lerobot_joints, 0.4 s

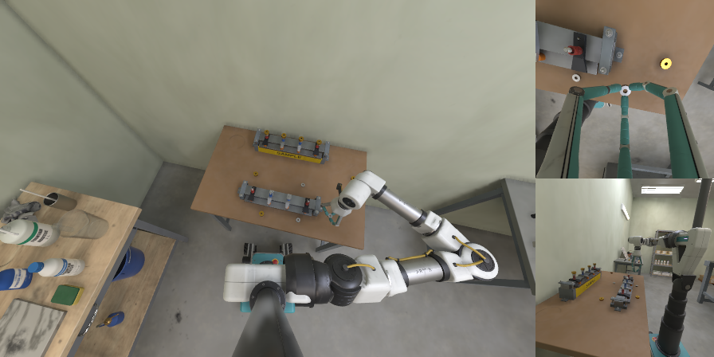R joints 64 87 -65 136 -93 90 -12, 286 -299 102, 0 0 -100, -48 -88 0, 17, tips 0 -13 199, 13 8 200, -13 7 199. Torso joints 372. Base. Camera 56 -10 1025, 41 1 -91, 2 -100 -1
{"j1.pos": 63.7, "j2.pos": 86.7, "j3.pos": -64.5, "j4.pos": 136.5, "j5.pos": -93.1, "j6.pos": 89.8, "j7.pos": -11.8, "grip.pos": 9, "thumb_x.pos": 0.0, "thumb_y.pos": -13.3, "thumb_z.pos": 199.0, "index_x.pos": 13.4, "index_y.pos": 8.1, "index_z.pos": 199.7, "middle_x.pos": -13.1, "middle_y.pos": 7.5, "middle_z.pos": 199.2, "t1.pos": 372.3, "forward.pos": 0.0, "left.pos": 0.0, "turn_left.pos": 0.0}

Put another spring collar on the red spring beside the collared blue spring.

{"j1.pos": 73.7, "j2.pos": 65.0, "j3.pos": -64.3, "j4.pos": 129.5, "j5.pos": -90.1, "j6.pos": 102.3, "j7.pos": 1.5, "grip.pos": 1, "thumb_x.pos": 0.0, "thumb_y.pos": -5.7, "thumb_z.pos": 196.3, "index_x.pos": 1.4, "index_y.pos": 0.9, "index_z.pos": 194.7, "middle_x.pos": -3.1, "middle_y.pos": 2.4, "middle_z.pos": 196.1, "t1.pos": 371.5, "forward.pos": 0.1, "left.pos": 0.1, "turn_left.pos": 0.0}
